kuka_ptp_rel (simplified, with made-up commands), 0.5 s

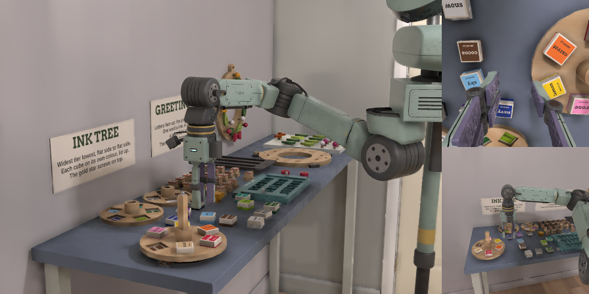R joints 45 107 -78 109 -71 95 80, 667 98 86, 1 0 -100, 23 97 0, 42. Torso joints 560. Camera 445 1316 450, 14 -97 -19, -99 -14 0

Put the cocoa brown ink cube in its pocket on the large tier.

PTP_REL {A1 12.10, A2 -1.98, A3 3.04, A4 11.03, A5 0.60, A6 -0.37, A7 -2.04}
